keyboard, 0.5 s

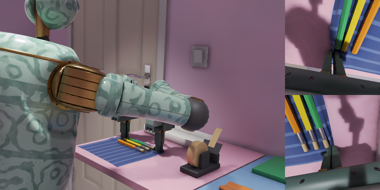R 75 401 1143, -1 100 0, 75 1 67, 2. L -60 401 1272, -1 100 1, -73 0 -68, 6. Base. Camera 414, 1 18 98, 100 -3 0

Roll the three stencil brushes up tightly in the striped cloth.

R> x2 L> a1 r1 s2 x1
